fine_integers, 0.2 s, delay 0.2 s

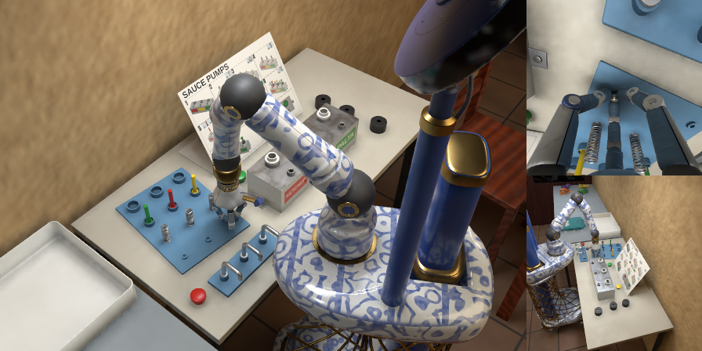R 384 -132 824, 0 1 -100, 67 74 1, 10, tips 0 -13 147, 12 7 147, -11 6 146. Base. Camera 90 937 2153, 13 -68 -72, -99 -17 -1
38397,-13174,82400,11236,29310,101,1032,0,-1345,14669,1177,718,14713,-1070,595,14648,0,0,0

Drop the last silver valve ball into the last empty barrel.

37265,-15121,88356,11431,29256,71,0,0,-926,14514,553,319,14435,-600,396,14363,8,3,2
